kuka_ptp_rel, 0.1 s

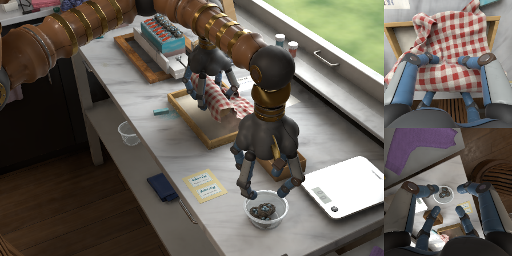R joints -28 95 91 112 87 87 -16, 591 -469 203, 0 0 -100, -39 92 0, 68, tips 0 -44 179, 44 0 179, 0 43 179, -44 0 179. L joints 25 86 -99 91 -94 81 20, 711 33 87, 1 0 -100, 68 -73 0, 72, tips 0 46 179, 45 3 179, -2 -46 179, -47 -4 180. Torso joints 394. Base. Camera 133 -1141 965, 32 73 -61, 90 -43 -4

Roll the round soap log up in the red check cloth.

R: PTP_REL {A1 0.00, A2 -0.03, A3 0.04, A4 0.00, A5 0.05, A6 -0.03, A7 -0.01}
R: GRIP(67.5)
L: PTP_REL {A1 0.40, A2 0.72, A3 0.50, A4 0.97, A5 0.62, A6 0.51, A7 0.46}
L: GRIP(57.1)
